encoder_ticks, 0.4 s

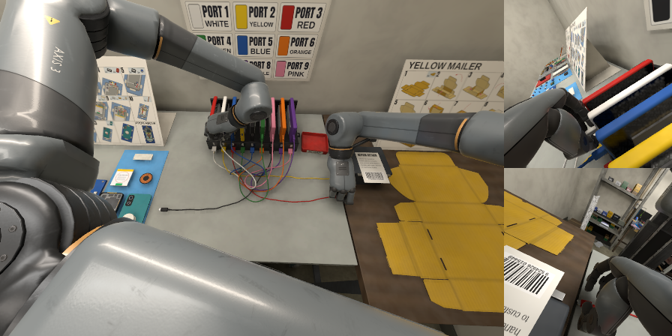R joints 86 41 -113 75 -61 92 32, 447 -171 22, -1 -19 -98, -98 -18 4, 8, tips 17 29 108, 25 63 109, 6 43 75, -13 40 66. L joints 100 55 -117 97 -96 92 -15, 500 259 91, 14 12 -98, 25 -96 -8, 15, tips 17 -31 124, 25 -62 125, 6 -63 125, -13 -40 66. Torso joints 636. Base. Head 18 58. Camera 116 22 577, 51 17 -84, 31 -95 0
3021,2520,767,2897,1352,3093,2416,8,17,29,108,25,63,109,6,43,75,-13,40,66,3189,2676,719,3150,958,3092,1877,15,17,-31,124,25,-62,125,6,-63,125,-13,-40,66,636,0,0,2048,2255,2703

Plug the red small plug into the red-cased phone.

2996,2566,792,2913,1373,3065,2365,8,17,29,108,25,63,109,6,43,75,-13,40,66,3203,2687,723,3170,963,3104,1881,16,17,-30,124,25,-64,125,6,-63,125,-13,-40,67,636,0,0,2049,2256,2703
